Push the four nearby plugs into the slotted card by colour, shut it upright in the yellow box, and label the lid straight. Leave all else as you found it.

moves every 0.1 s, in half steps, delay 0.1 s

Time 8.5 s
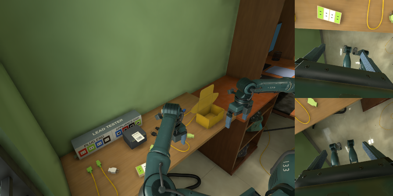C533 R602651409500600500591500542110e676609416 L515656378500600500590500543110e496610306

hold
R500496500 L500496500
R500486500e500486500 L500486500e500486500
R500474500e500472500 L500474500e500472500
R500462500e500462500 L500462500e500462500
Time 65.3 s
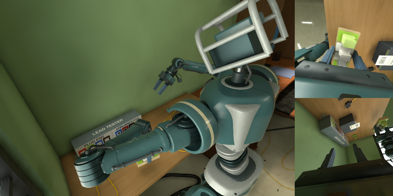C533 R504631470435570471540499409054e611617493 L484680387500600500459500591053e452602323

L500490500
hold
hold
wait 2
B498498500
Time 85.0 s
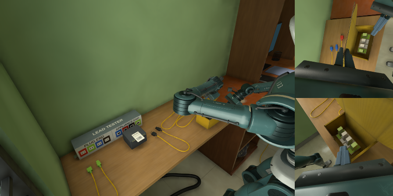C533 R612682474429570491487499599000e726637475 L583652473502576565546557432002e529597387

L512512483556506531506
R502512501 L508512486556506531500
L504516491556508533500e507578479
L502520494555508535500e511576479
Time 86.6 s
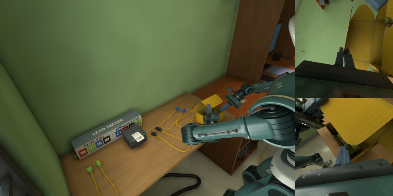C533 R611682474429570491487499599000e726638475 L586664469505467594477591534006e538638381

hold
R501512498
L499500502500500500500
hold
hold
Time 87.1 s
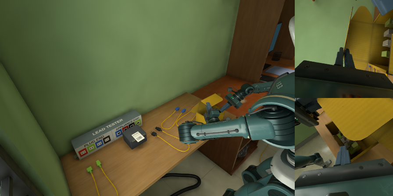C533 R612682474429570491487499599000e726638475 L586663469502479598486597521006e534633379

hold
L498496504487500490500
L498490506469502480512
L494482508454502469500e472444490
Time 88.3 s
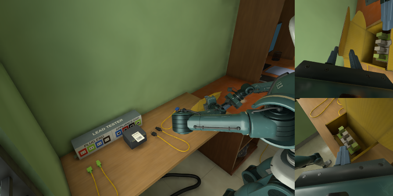C533 R612682474429570491487499599000e726638475 L584656472503525597518595475034e526614377

L474504489499504502500
L448508475498508506486
L428518471493514512500
L418530473489518519500e480464430
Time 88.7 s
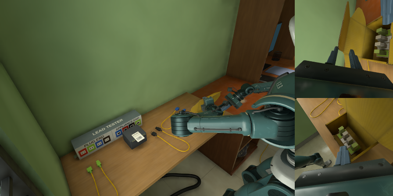C533 R612682474429570491487499599000e726638475 L579657469506526596515595473031e524613371

L416540479485518524500
L418544484484518528500
L426550499485518529500
L441554516488516528500
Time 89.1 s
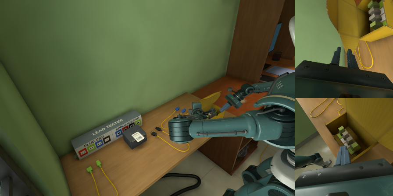C533 R612682474429570491487499599000e726638475 L561665464513537592494593463020e521606358

L469552532490512522500
L497542538494508515500
L521528522497504507500
L536514498
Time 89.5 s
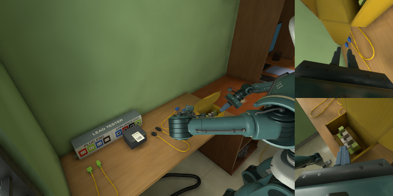C533 R612682474429570491487499599000e726638475 L553676469515546587475587458020e522607365

L543506482498498499500e503486519
L545504476499496497500
L544504480499490497500
L541504485500486496500e504510515
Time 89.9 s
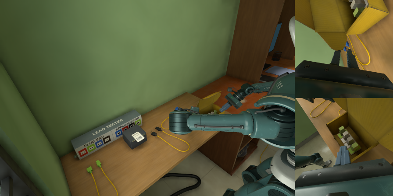C533 R611682474429570491487499599000e726638475 L562678466514547587476587457020e522606368

L536502492501484494500e507524514
L531504494499482493500e507526514
L529504499499480493500e510526522
L527504503501480492500e512524527
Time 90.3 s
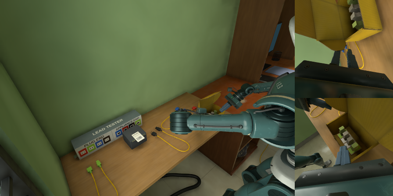C533 R611682474429570491487499599000e726638475 L570678464505547588485588455020e523609372

L524504506504480491500e514526528
L521504507506478492500
L519504511508478492500
L517504512508480492500
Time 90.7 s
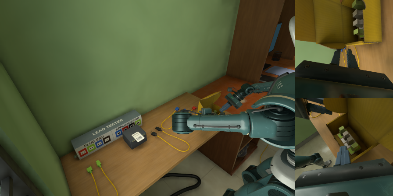C533 R611682474429570491487499599000e726638475 L575679465494544589497589455020e527616378

L511502509505484493500
L507502505503490497500
L503502503
L501502503500498500500
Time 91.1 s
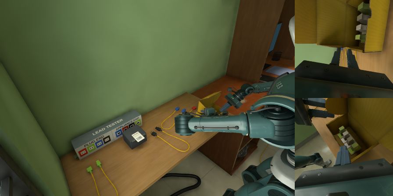C533 R611682474429570491487499599000e726638475 L578679466485541590506591459020e530622381

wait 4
L499502502
hold
L499502502
hold
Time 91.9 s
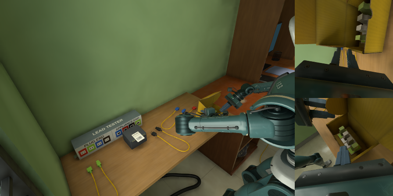C533 R611682474429570491487499599000e726638475 L578680467484541590507591460020e530622382

hold
hold
L499504502500502500500
L498508504501504498500
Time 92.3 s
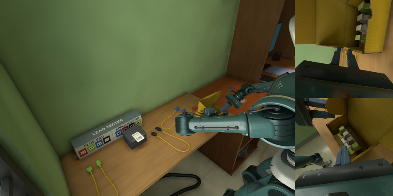C533 R611682474429570491487499599000e726638475 L578680467484541590507591460020e530622382

hold
hold
hold
L502504501
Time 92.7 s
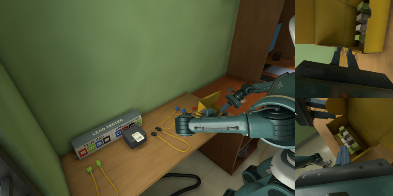C533 R611682474429570491487499599000e726638475 L578681467486541590507591460020e530623381

L501508503
L499512502
L499514502
L499516502
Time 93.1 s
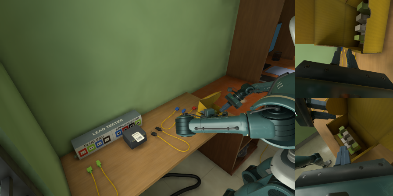C533 R612682474429570491487499599000e726638475 L578681467486540591507592461019e530623381

hold
L499516502
hold
hold
R499498502500500500500
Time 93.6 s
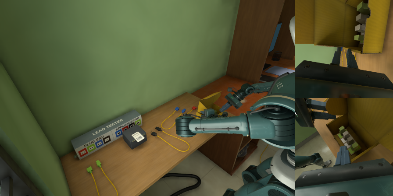C533 R612682474429570491487499599000e726638475 L578681467486539591506592461018e531624381

R500494500 L499518502
R502490501498506499500e504516486
R507484509499510497500e506528476
R517476531503500497500e513502490
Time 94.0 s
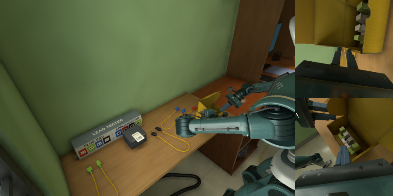C533 R612681474429570492489499599000e726639474 L578681467486539591506592461018e530624381

R527468553507488499500
R535464570512478498500
R538464573512472498500
R538462578511468500500
